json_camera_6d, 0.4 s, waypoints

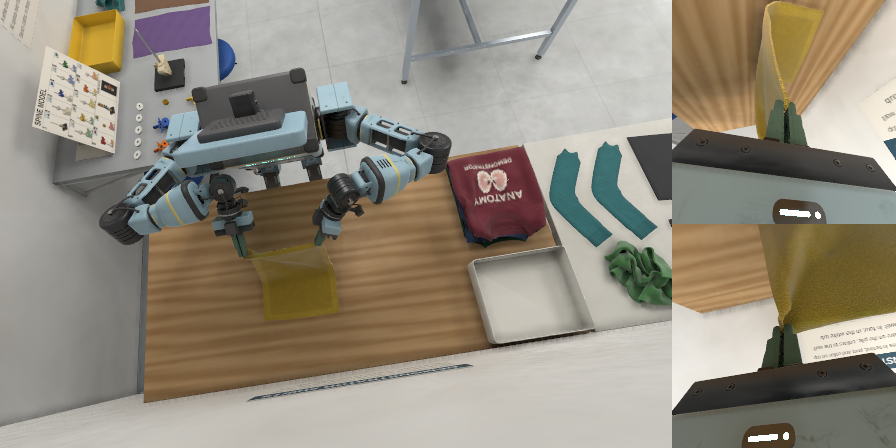R -288 87 1053, 17 92 36, 98 -18 -2, 3. L -53 50 1040, -35 67 66, 11 73 -68, 4. Base. Camera 1270, -9 -32 -94
{"right": {"position": [-0.288, 0.087, 1.053], "rotation": [-0.046, -0.357, 0.933, 0.984, -0.178, -0.019], "gripper": 0.003}, "left": {"position": [-0.053, 0.050, 1.040], "rotation": [0.931, 0.167, 0.324, 0.105, 0.728, -0.678], "gripper": 0.004}, "base": [0.000, 0.000, 0.000]}

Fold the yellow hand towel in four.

{"right": {"position": [-0.288, 0.088, 1.052], "rotation": [-0.046, -0.357, 0.933, 0.985, -0.172, -0.018], "gripper": 0.001}, "left": {"position": [-0.052, 0.050, 1.039], "rotation": [0.933, 0.163, 0.322, 0.105, 0.730, -0.675], "gripper": 0.000}, "base": [0.000, 0.000, 0.000]}
